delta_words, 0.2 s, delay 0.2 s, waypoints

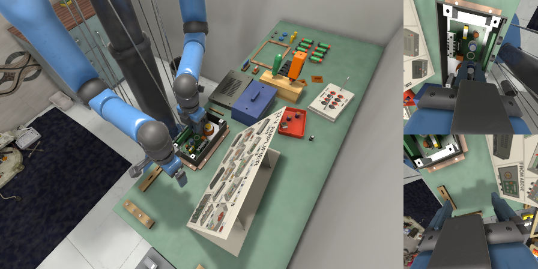R -157 638 274, 0 100 0, 72 0 -69, 94. L -93 682 482, 0 100 0, -81 0 59, 18. Base. Camera 780, -8 83 55, 100 9 0

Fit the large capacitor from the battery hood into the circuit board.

R right 0 L right 1 down 36 away 1 tipaway 0 close 18 B500500500
